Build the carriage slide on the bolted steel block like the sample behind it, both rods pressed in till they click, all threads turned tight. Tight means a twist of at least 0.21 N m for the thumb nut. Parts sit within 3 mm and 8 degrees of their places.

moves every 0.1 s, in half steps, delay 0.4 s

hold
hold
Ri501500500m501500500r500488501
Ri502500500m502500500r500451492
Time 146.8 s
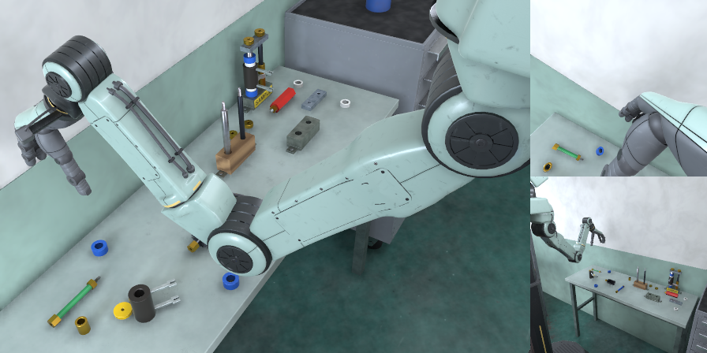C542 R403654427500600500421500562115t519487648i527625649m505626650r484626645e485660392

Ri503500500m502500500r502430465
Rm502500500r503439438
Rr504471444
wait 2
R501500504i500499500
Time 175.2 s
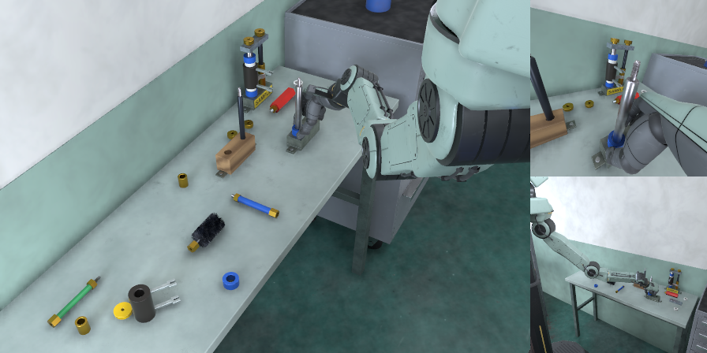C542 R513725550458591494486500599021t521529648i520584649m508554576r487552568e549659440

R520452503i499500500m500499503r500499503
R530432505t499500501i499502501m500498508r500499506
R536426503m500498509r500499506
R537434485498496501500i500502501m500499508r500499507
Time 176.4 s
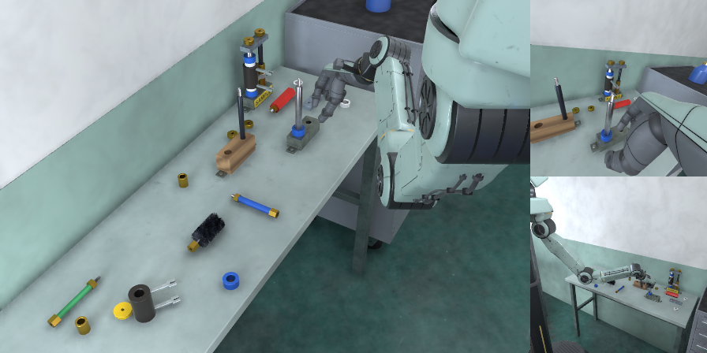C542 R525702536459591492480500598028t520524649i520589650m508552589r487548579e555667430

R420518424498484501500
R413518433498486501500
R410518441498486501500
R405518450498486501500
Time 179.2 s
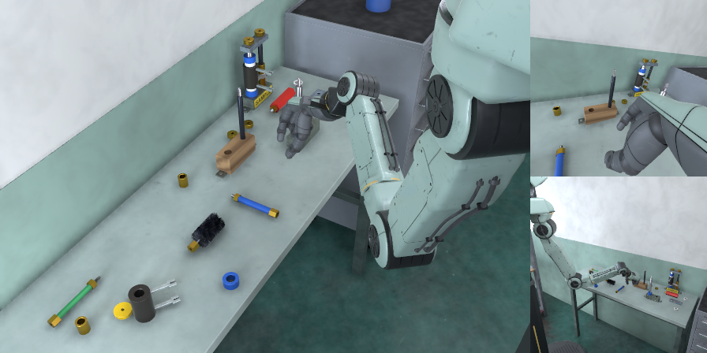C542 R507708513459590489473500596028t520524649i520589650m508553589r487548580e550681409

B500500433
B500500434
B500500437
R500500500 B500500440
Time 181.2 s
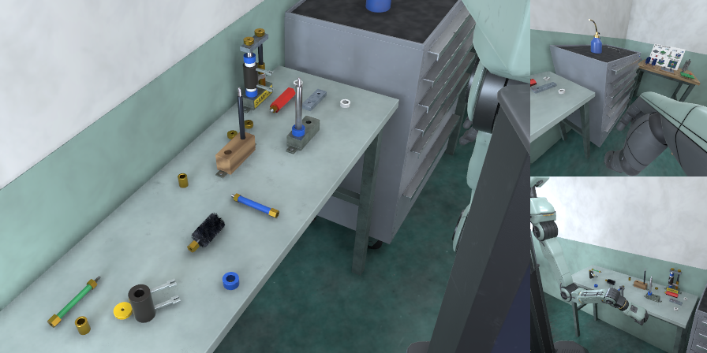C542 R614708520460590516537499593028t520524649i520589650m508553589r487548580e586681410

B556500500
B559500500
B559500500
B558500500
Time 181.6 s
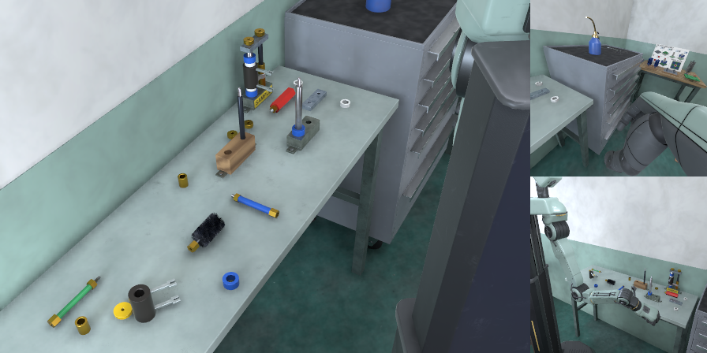C542 R613708539460590516537500593028t520524649i520589650m508553589r487548580e586681426

R499498498500498500500 B555500499
B551500499
B545500500
B538500500
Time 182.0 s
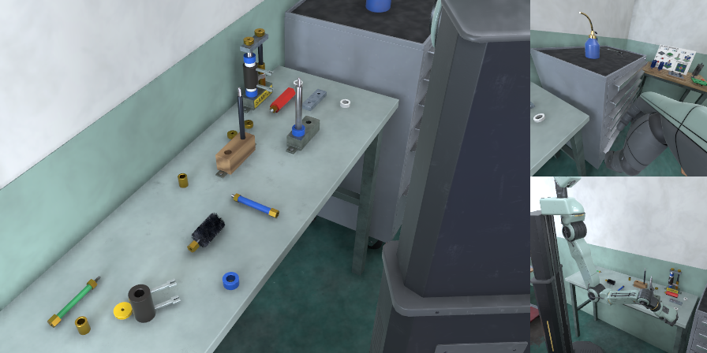C542 R613709562460590516537500593028t520524649i520589650m508553589r487548580e586681452

B530500500
B520500500
B510500500
hold
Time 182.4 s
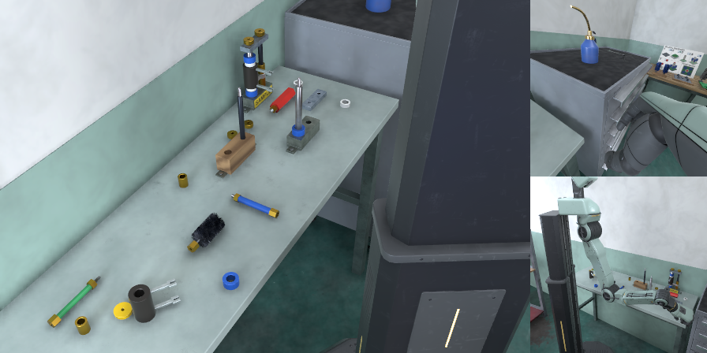C542 R613709587460590515536500593028t520524649i520589650m508553589r487548580e586681475

hold
hold
hold
R497502499
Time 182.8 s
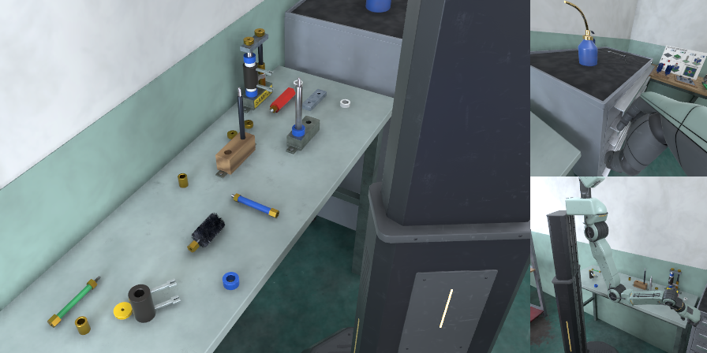C542 R613709594460590515536500593028t520524649i520589650m508553589r487548580e586681484

R484500482500498500500
R466498464500494500500
R442498456500492500500t500499500
R420500461500490500500
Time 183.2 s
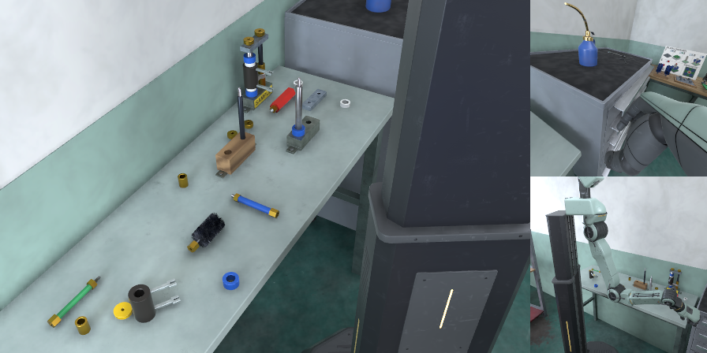C542 R613708594460590515536500593028t520524649i520589650m508553589r487548580e586681484

R405500477500490500500
R400500492498490501500
R399502506498490501500
R399504516501488502500
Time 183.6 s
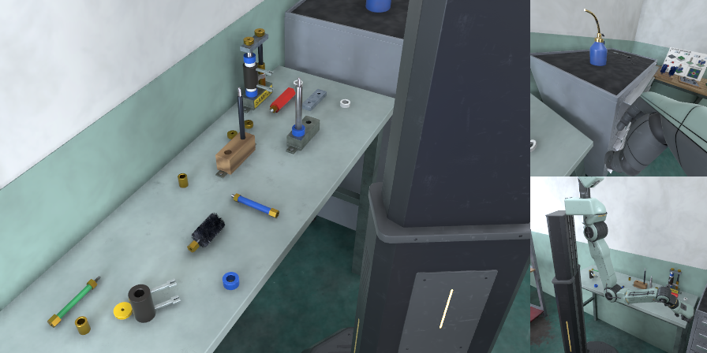C542 R604708586460591514532500595028t520523649i520589650m508553589r487548580e582684478

R402506524501488502500
R403508532500490500500
R407510541500490500500
R408514545501490502500
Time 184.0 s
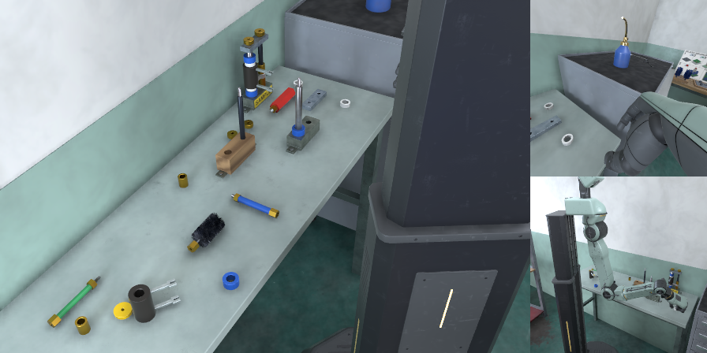C542 R581708585459591510525500597029t520523649i520589650m508553589r487548580e574686472

R413516552501490502500
R414520555501490502500
R418524560500490500500
R424528563500490500500
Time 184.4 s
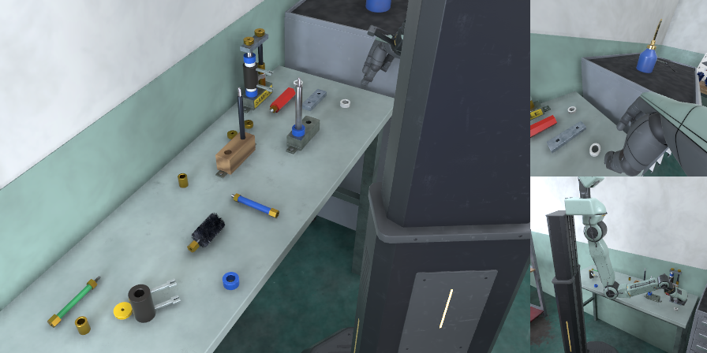C542 R560711592459591507517500599029t520523649i520589650m508553589r487548580e570686476

R430530567503490501500
R435534569503490501500
R445536567502492499500
R455534561502494499500
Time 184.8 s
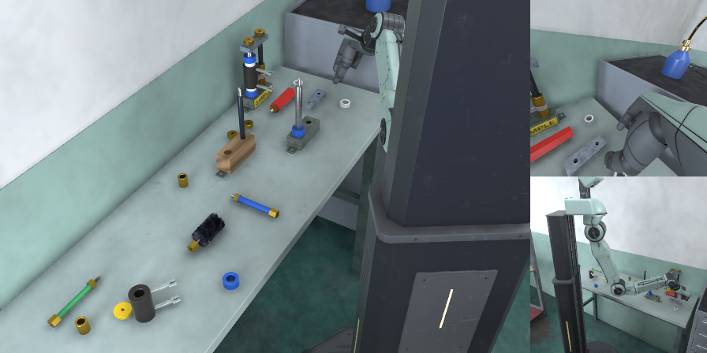C542 R541716604458591503508501600029t520523649i520589650m508553589r487548580e567682486

R469526547503496501500
R483518533503496501500
R494510517
hold
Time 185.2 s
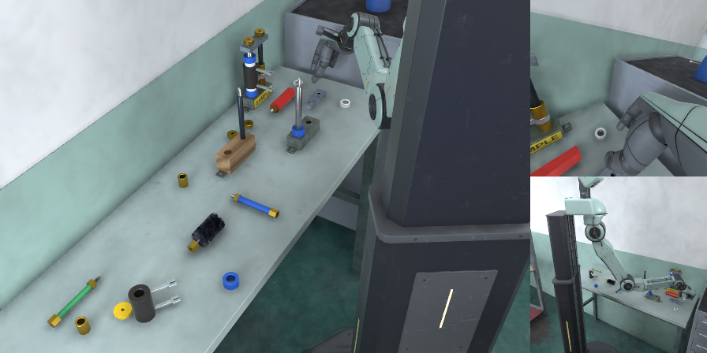C542 R527723619458591500501501600029t520523649i520589650m508553589r487548580e563676501

hold
hold
hold
R481516501
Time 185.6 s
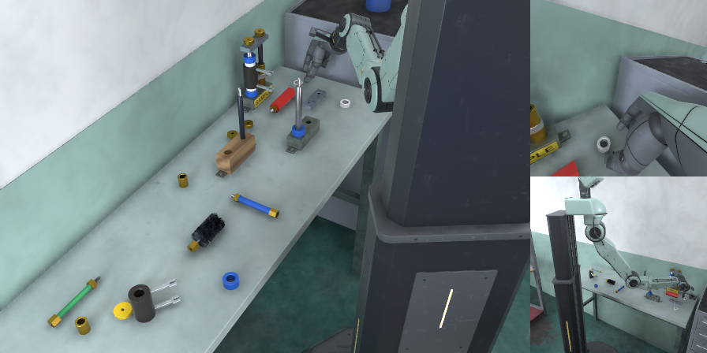C542 R523727624458591499498500600029t520523649i520589650m508553589r487548580e561670509

R466530501t500502500i500498500
R470534499t500506500i500495500
R483530500i500495500
R494518500t500501500i500499500
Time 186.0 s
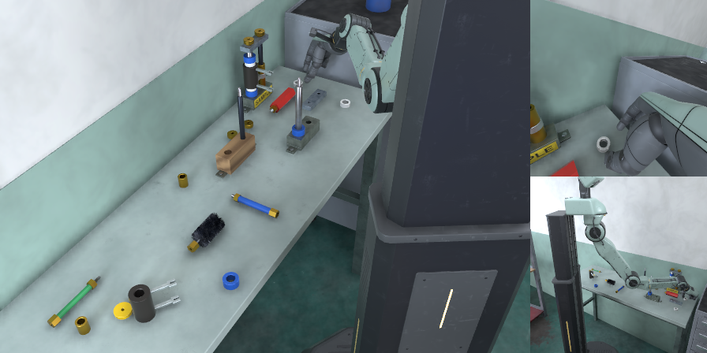C542 R523727625458591500498500600029t520523649i520589650m508553589r487548580e561671509

R500506500t500504499i500495499m500500499r500500499
Rt500509498i501490498m500500496r500500497
Rt500515497i502484497r500500496
Rt500510498i501490498m500500496
